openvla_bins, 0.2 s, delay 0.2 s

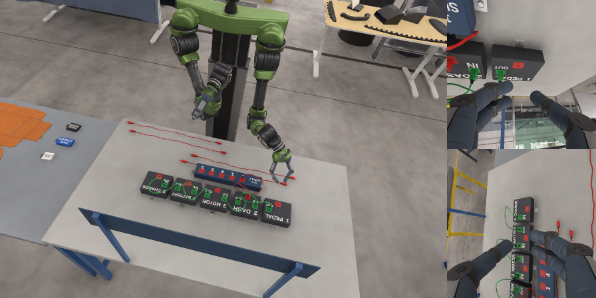R -128 -155 1190, -54 78 32, 2 -36 93, 23, tips 0 -21 146, 12 19 147, -12 20 146. L 280 148 1265, 1 99 14, 100 0 -6, 23, tips 0 20 145, 12 -20 147, -12 -20 147. Base. Camera 1203, 8 -63 -78

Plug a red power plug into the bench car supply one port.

128 128 128 128 128 128 48 128 128 128 128 128 128 128 128 128 128 128 128 128 128 128 46 128 128 128 128 128 128 128 128 128 128 128 128
